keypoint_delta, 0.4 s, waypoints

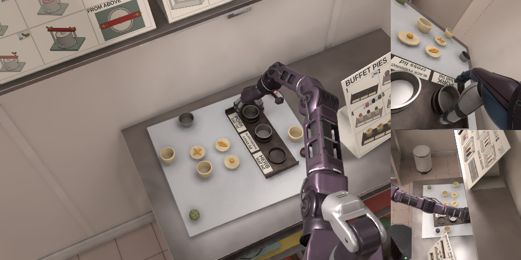R 81 1317 966, 0 100 0, -100 0 0, 72, tips 13 -4 105, 20 81 106, 6 82 105, -9 34 54, -18 34 47. Base. Camera 1374, -7 83 56, 100 9 0

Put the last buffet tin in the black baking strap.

R425464495503500479499501521t500499500i500500500m500501500r500500501l500500501 B500500500
